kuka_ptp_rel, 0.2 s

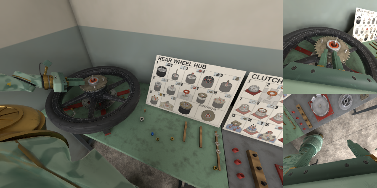R joints 30 137 -22 114 160 -93 29, 314 -477 341, 1 1 -100, 1 -100 -1, 110. L joints 72 122 -101 105 6 40 -131, 337 572 173, 87 -27 -42, -31 -95 -1, 17. Torso joints 293. Base. Head 35 45. Camera 151 46 530, 58 41 -71, 57 -82 0

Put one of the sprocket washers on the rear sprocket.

L: PTP_REL {A1 0.26, A2 -0.17, A3 -0.39, A4 -0.15, A5 0.07, A6 0.00, A7 -0.24}
L: GRIP(9.5)
